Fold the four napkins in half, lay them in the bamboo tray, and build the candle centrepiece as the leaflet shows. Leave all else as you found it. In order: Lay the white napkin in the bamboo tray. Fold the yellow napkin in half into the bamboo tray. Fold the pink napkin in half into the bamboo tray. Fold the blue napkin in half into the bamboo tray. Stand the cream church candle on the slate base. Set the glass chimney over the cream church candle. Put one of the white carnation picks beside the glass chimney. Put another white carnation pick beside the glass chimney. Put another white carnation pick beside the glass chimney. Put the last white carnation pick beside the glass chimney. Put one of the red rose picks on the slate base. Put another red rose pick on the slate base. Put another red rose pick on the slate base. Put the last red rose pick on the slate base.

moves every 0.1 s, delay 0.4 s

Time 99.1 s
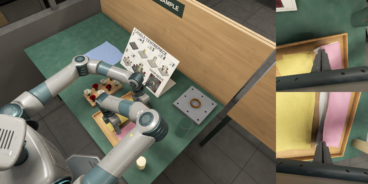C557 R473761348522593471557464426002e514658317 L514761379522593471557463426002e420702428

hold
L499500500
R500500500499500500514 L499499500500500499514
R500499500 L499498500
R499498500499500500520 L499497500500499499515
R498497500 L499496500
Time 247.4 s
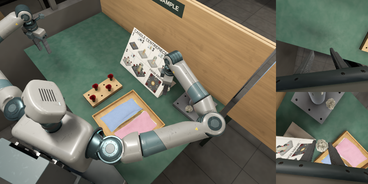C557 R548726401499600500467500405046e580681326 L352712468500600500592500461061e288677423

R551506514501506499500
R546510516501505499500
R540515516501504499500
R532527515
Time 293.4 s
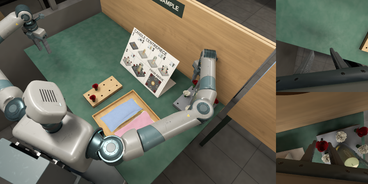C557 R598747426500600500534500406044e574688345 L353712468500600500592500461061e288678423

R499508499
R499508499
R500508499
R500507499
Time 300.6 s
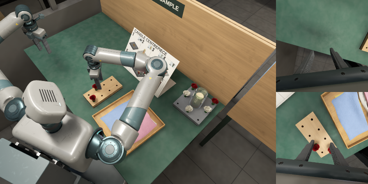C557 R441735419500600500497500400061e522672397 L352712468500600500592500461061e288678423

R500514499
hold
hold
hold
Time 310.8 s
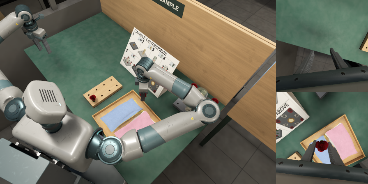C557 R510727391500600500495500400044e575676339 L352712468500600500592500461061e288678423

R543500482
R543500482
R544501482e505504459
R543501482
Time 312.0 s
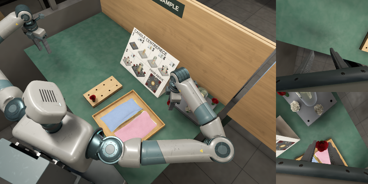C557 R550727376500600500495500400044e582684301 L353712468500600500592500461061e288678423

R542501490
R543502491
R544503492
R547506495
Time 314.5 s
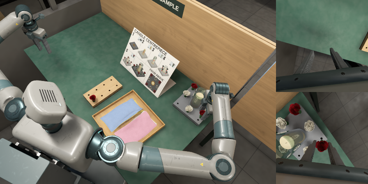C557 R597742368500600500495500400044e581690286 L353712468500600500592500461061e288678423

R499507500
R499508500
R499508500500501501500
R499508500
R499507500
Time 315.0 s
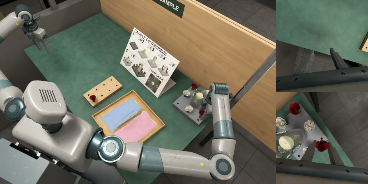C557 R597744368500600500495500400044e581690286 L353712468500600500592500461061e288678423

R499507500
R499507500
R500508499
R500508499
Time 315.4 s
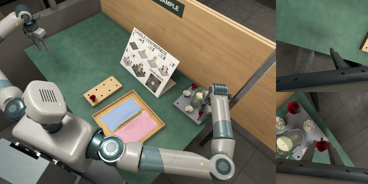C557 R597746368499600500494500400044e581690286 L353712468500600500592500461061e288678423

R500508499
R499507499
R499507499
R500507499
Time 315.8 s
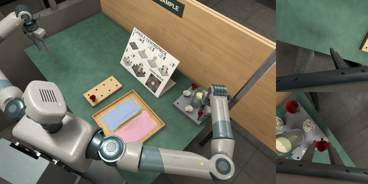C557 R597748369499600500494500400044e581691286 L353712468500600500592500461061e288678423

R500508499
R500508500
R499499499
hold
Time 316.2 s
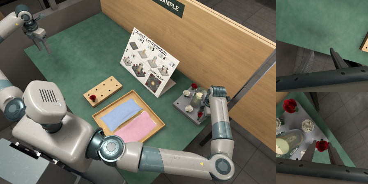C557 R597751369499600500494500400044e581691286 L353712468500600500592500461061e288678423

hold
hold
hold
hold
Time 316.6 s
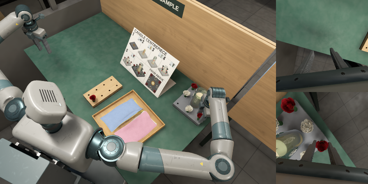C557 R597753369499600500494500400044e581692285 L353712468500600500592500461061e288678423

hold
R500500500
R500500500500499499500
R500499500
hold
R501499499
hold
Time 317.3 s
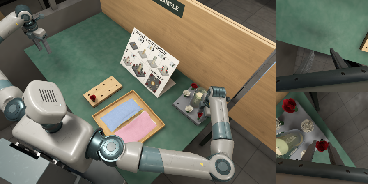C557 R597751369499600500494500400044e581692285 L353712468500600500592500461061e288678423

R501501499
hold
hold
R499502499
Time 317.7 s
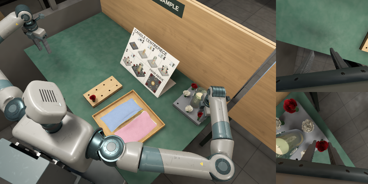C557 R597751369500600500495500400044e581691286 L353712468500600500592500461061e288678423

R499503499
hold
R500503499
R500504499
R500505499
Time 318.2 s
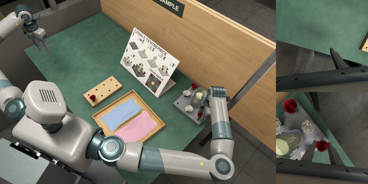C557 R597751369500600500495500400044e581692286 L353712468500600500592500461061e288678423

R500505499
R499505499
R499505499
R499505500
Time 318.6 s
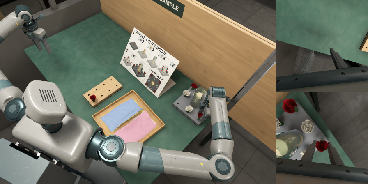C557 R597752369500600500495500400044e581692285 L353712468500600500592500461061e288678423

R500506500
R500506500
R500507499
R500506499
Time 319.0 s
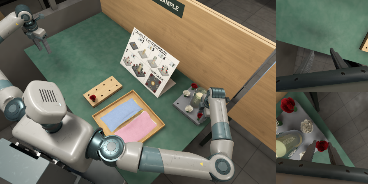C557 R597754368500600500495500400044e581692285 L353712468500600500592500461061e288678423

R500505499
R499505499
R500500499
hold
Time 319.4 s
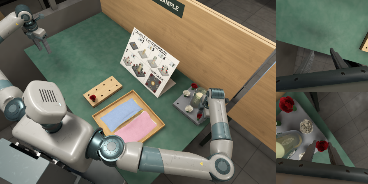C557 R597756369500600500495500400044e581693285 L353712468500600500592500461061e288678423

hold
hold
hold
hold
R499500499500500500517
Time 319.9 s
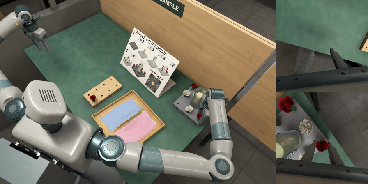C557 R597756369500600500495500400044e581693285 L353712468500600500592500461061e288678423

hold
hold
hold
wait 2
R500494500
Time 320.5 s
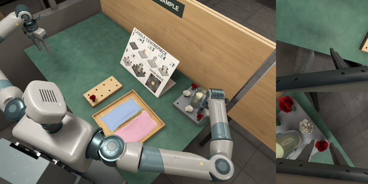C557 R597756368500600500495500400061e581693285 L353712468500600500592500461061e288678423

R500486500
R500475500
R499467499
R499461499
R498459499
R493462499
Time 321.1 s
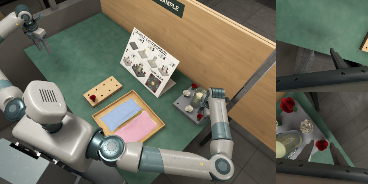C557 R597753369500600500495500400061e581692285 L353712468500600500592500461061e288678423

R484467499
R468473499
R455477499
R446483500
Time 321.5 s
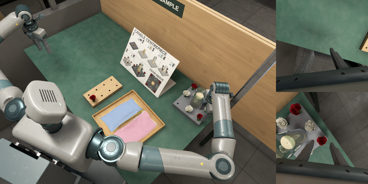C557 R597739369500600500495500400061e581690287 L353712468500600500592500461061e288678423

R444489501
R446495504500500500500
R448499506e501495514
R450501508e501493517
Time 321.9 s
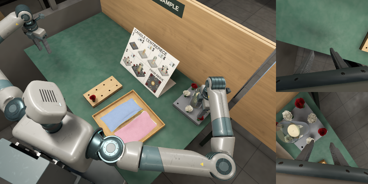C557 R586731369500600500495500400061e581688287 L353712468500600500592500461061e288678423

R450501509
R450501511
R450501512
R450502513
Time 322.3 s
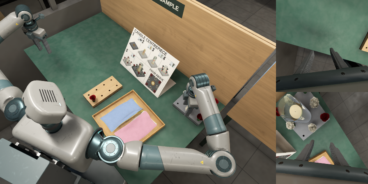C557 R566729371501600500495500400061e582687291 L353712468500600500592500461061e288678423

R450502513
R450502514
R450502514
R450502515
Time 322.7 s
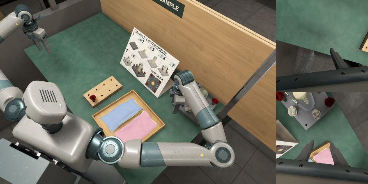C557 R550729375501600500495500400061e582685300 L353712468500600500592500461061e288679423

R450502514e493491546
R449502514
R452502512
R466502508
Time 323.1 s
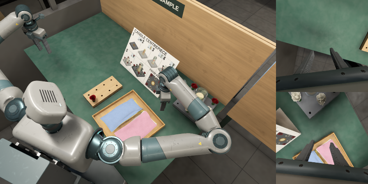C557 R533729380501600500495500400061e581683314 L353712468500600500592500461061e288679423

hold
hold
hold
hold
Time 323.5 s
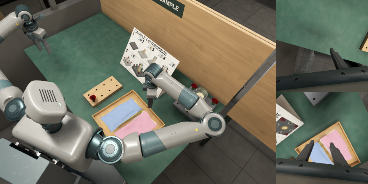C557 R517730384501600500495500400061e578680330 L352712468500600500592500461061e288678423

hold
R483501503
R466502506
R453502509e482489547
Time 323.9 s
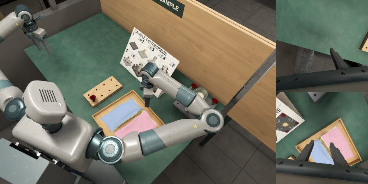C557 R516730385501600500495500400061e578680331 L353712468500600500592500461061e288678423

R449502508
R449502506500499500500
R448503504
R448503503
R447503502
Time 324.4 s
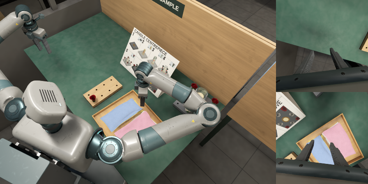C557 R507730386501600500495500400061e575679340 L352712468500600500592500461061e288678423

R447503501500499501500e465490547
R447503501e462490546
R447503501e460490544
R448504502500499501500e458491542
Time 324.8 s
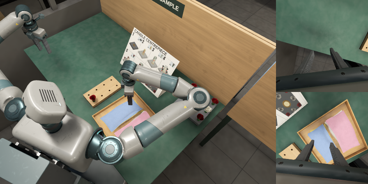C557 R489731389501600500496500400061e566675357 L352712468500600500592500461061e288678423

R449505504e456494540
R451505506
R452506508500499500500
R453506511
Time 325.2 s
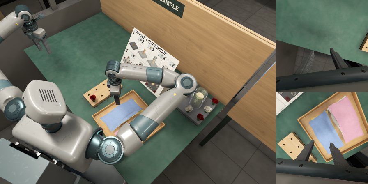C557 R471732389501600500497500400061e553672373 L352712468500600500592500461061e288678423

R452508515
R452510519501501501500
R452515523501502501500
R456519523
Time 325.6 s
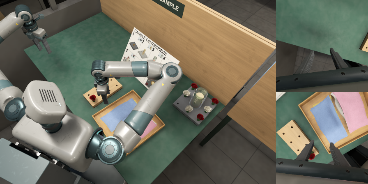C557 R454733391501600499497499400061e538670386 L352712468500600500592500461061e288678423

R468522517501502501500
R481522510
R493521503
R499519500
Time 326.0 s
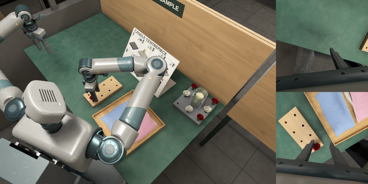C557 R438736398501600499497499400061e522671397 L352712468500600500592500461061e288678423

R501514499
hold
hold
hold
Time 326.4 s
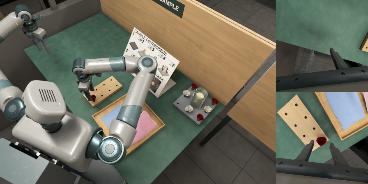C557 R429743402501600499495500400061e513676401 L352712468500600500592500461061e288678423

R500500499
hold
R500502499
R500505499500501500500
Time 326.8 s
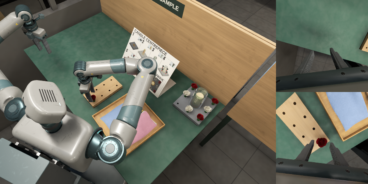C557 R429747402500600500495500400061e514678402 L352712468500600500592500461061e288678423

R501509498
R501513498e500506501
R501517498e500509501
R501518499e500509501
R500517499
R500514499
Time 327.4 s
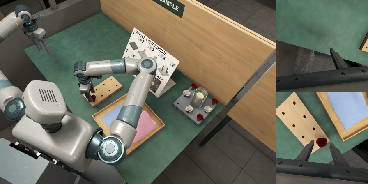C557 R429749402500600500494500400061e513680402 L352712468500600500592500461061e288678423

R500510499
hold
hold
hold
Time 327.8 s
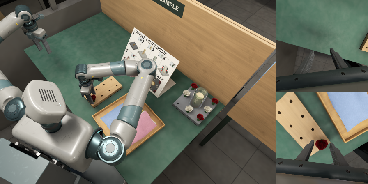C557 R429754402500600500494500400061e513683402 L352712468500600500592500461061e288678423

hold
hold
R501501499
R502501498
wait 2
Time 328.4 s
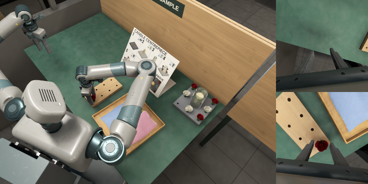C557 R429756402500600500494500400061e513684402 L352712468500600500592500461061e288678423

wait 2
R500500499500500500497
hold
R500500499500500500497
hold
